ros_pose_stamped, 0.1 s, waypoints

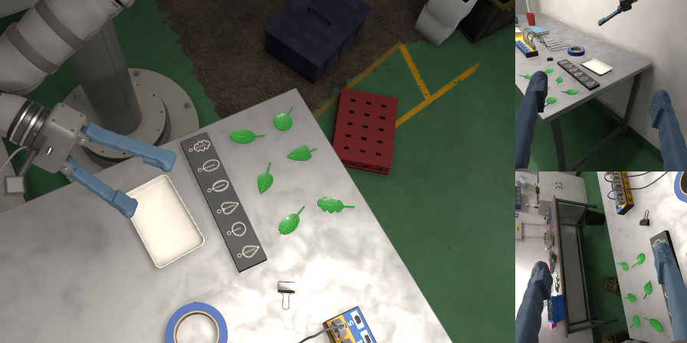R 474 -492 289, 90 -1 -43, -40 -37 -84, 124. L 410 129 303, 4 -98 -19, -100 -3 -8, 124. Camera 694 -717 1029, -9 38 -92, 94 34 4
right_pose: {position: {x: 0.4735, y: -0.4918, z: 0.2894}, orientation: {x: -0.698, y: 0.476, z: -0.445, w: 0.297}}
right_gripper: {position: 0.1240}
left_pose: {position: {x: 0.4104, y: 0.1288, z: 0.3028}, orientation: {x: 0.533, y: -0.556, z: 0.478, w: 0.421}}
left_gripper: {position: 0.1240}

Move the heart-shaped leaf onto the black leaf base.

right_pose: {position: {x: 0.4871, y: -0.4574, z: 0.2755}, orientation: {x: -0.671, y: 0.503, z: -0.425, w: 0.340}}
left_pose: {position: {x: 0.4102, y: 0.1289, z: 0.3028}, orientation: {x: 0.533, y: -0.556, z: 0.479, w: 0.421}}
